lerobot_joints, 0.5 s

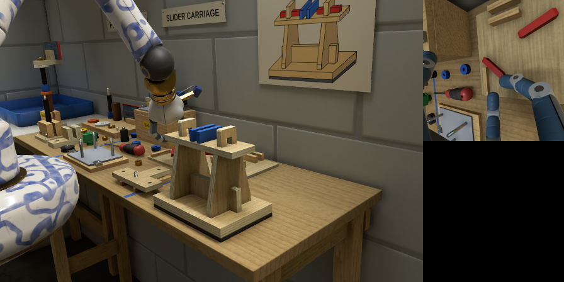R joints -28 34 -29 124 97 42 46, 524 149 76, 36 50 -79, -46 -64 -61, 64, tips 0 -85 143, 15 9 147, -15 8 147. Torso joints 517. Base. Camera 35 -722 331, 56 78 -27, 81 -59 -5
{"j1.pos": -28.5, "j2.pos": 34.3, "j3.pos": -28.8, "j4.pos": 123.8, "j5.pos": 97.0, "j6.pos": 42.2, "j7.pos": 46.4, "grip.pos": 45, "thumb_x.pos": 0.0, "thumb_y.pos": -85.4, "thumb_z.pos": 142.9, "index_x.pos": 15.3, "index_y.pos": 8.9, "index_z.pos": 146.8, "middle_x.pos": -15.4, "middle_y.pos": 8.2, "middle_z.pos": 146.6, "t1.pos": 517.1, "forward.pos": 0.0, "left.pos": 0.0, "turn_left.pos": 0.0}

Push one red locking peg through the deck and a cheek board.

{"j1.pos": -29.7, "j2.pos": 42.0, "j3.pos": -26.9, "j4.pos": 119.8, "j5.pos": 105.2, "j6.pos": 42.1, "j7.pos": 43.3, "grip.pos": 46, "thumb_x.pos": 0.0, "thumb_y.pos": -84.8, "thumb_z.pos": 142.9, "index_x.pos": 14.7, "index_y.pos": 9.1, "index_z.pos": 147.1, "middle_x.pos": -15.2, "middle_y.pos": 8.3, "middle_z.pos": 146.6, "t1.pos": 516.6, "forward.pos": 0.0, "left.pos": 0.0, "turn_left.pos": 0.0}
